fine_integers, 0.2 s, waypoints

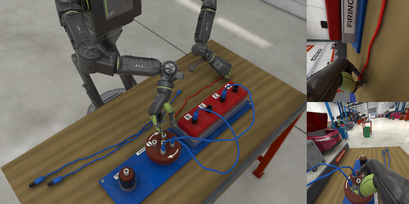R 677 -227 175, 70 -9 -71, -12 -99 1, 16, tips 15 25 125, 15 69 126, 6 44 71, -10 41 63, -21 38 58. L 555 334 14, 11 69 -71, -99 16 0, 4, tips 15 -34 124, 16 -60 125, 7 -45 63, -10 -43 56, -22 -42 51. Base. Camera 1078 -662 1004, -49 44 -76, 67 75 0
67692,-22672,17452,28498,-1693,11661,1635,1522,2514,12469,1489,6941,12561,615,4358,7087,-960,4106,6259,-2084,3813,5753,55510,33442,1360,-15950,18840,6575,353,1485,-3407,12417,1559,-5988,12525,680,-4533,6286,-1024,-4271,5616,-2201,-4188,5074,0,0,0

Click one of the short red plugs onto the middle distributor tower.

67531,-22495,16737,28487,-1856,11729,1580,1517,2547,12479,1469,6873,12555,599,4355,7315,-960,4106,6459,-2042,3799,5798,55510,33470,1322,-15953,18838,6578,0,1628,-4265,12186,1668,-5220,12313,676,-4540,6285,-1058,-4217,5602,-2150,-4148,5106,6,6,3
